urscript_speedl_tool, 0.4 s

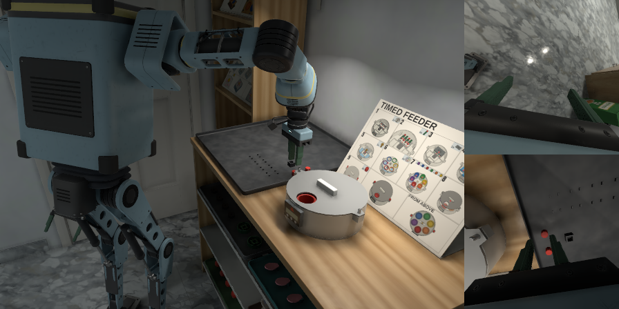R 205 580 1044, 1 100 -2, -40 2 92, 32. L -741 996 1159, -37 76 -53, -91 -41 5, 110. Base. Camera 1454, -1 47 88, 100 1 0

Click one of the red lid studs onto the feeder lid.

speedl(in_tool([-0.002, 0.001, 0.028, 0.00, 0.00, 0.00]), a=5) # right
rq_move(184) # right
speedl(in_tool([0.000, 0.000, 0.000, 0.00, 0.00, 0.00]), a=5) # left
rq_move(0) # left
set_base([0.000, 0.000, 0.000])
